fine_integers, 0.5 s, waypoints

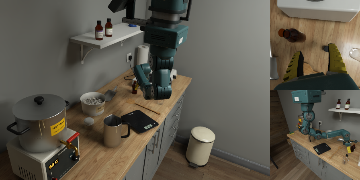R 257 -390 77, 18 -32 -93, -91 -40 -4, 76. Base. Camera -356 1047 890, 38 -80 -47, -88 -46 8
25744,-38984,7676,24493,-16097,5009,7558,0,0,0

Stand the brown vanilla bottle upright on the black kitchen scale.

30983,-37827,9071,22807,-13189,8904,7523,-1,2,0
